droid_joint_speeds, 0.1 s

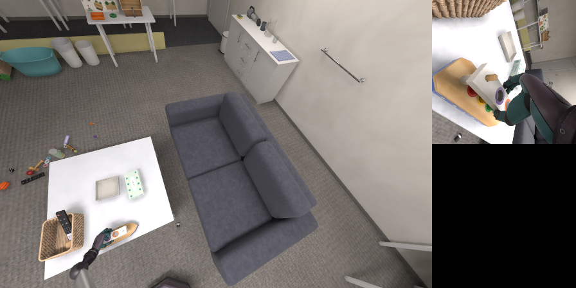R joints -9 46 10 59 -54 55 31, 741 51 559, -3 -51 -86, 100 -4 0, 46, tips 16 17 124, 24 78 125, 7 77 125, -10 43 56, -22 42 51. Torso joints 174. Base. Camera 550 -467 1864, 35 -35 -87, -48 -86 16

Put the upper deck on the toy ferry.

[0.00, 0.00, 0.00, 0.00, 0.00, 0.00, 0.00, 0.68, 0.000, 0.000, 0.000, 0.000, 0.000, 0.000, 0.000, 0.000, 0.000, 0.000, 0.000, 0.000, 0.000, 0.000, 0.000, 0.000, 0.000, 0.000, 0.00]
